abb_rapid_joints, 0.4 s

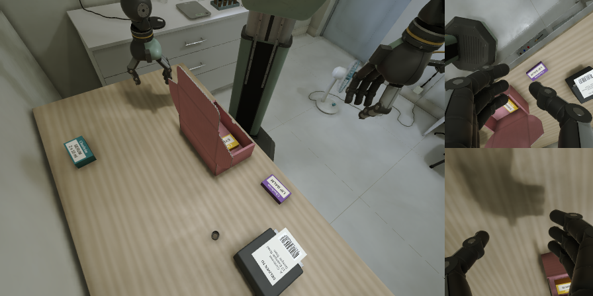R joints 115 79 -129 135 -77 -7 19, 333 -366 124, -1 0 -100, -55 83 0, 78, tips 0 -49 145, 23 47 147, 0 47 147, -23 47 147. L joints 127 43 -114 114 -81 25 -18, 481 228 314, 0 -1 -100, 100 10 0, 26, tips 0 22 144, 23 -21 146, 0 -21 146, -23 -21 147. Torso joints 773. Base. Camera 898 -36 625, -57 -4 -82, -22 97 10
T_ROB_R: MoveAbsJ [114.6,79.4,-129.3,134.6,-76.6,-7.2,19.4], vmax, fine, tool0;
T_ROB_R: g_MoveTo 78.5;
T_ROB_R: Set_thumb [0.0,-49.0,145.0];
T_ROB_R: Set_index [23.0,47.3,147.0];
T_ROB_R: Set_middle [0.0,47.2,146.9];
T_ROB_R: Set_ring [-23.0,47.1,146.9];
T_ROB_L: MoveAbsJ [127.2,43.4,-114.3,113.8,-81.3,24.9,-17.8], vmax, fine, tool0;
T_ROB_L: g_MoveTo 25.8;
T_ROB_L: Set_thumb [0.0,22.5,144.4];
T_ROB_L: Set_index [23.0,-21.0,146.5];
T_ROB_L: Set_middle [0.0,-21.0,146.5];
T_ROB_L: Set_ring [-23.0,-20.8,146.6];
Set_torso [772.9];
Set_base [0.0,0.0,0.0];

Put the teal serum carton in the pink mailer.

T_ROB_R: MoveAbsJ [111.2,73.6,-127.6,118.7,-72.7,-3.0,4.7], vmax, fine, tool0;
T_ROB_R: g_MoveTo 79.5;
T_ROB_R: Set_thumb [0.0,-49.1,144.9];
T_ROB_R: Set_index [23.0,47.4,147.0];
T_ROB_R: Set_middle [0.0,47.3,146.9];
T_ROB_R: Set_ring [-23.0,47.3,146.9];
T_ROB_L: g_MoveTo 26.3;
T_ROB_L: Set_thumb [0.0,22.9,144.6];
T_ROB_L: Set_index [23.0,-20.6,146.6];
T_ROB_L: Set_middle [0.0,-20.6,146.6];
T_ROB_L: Set_ring [-23.0,-21.4,146.8];
Set_base [0.0,-0.2,0.0];
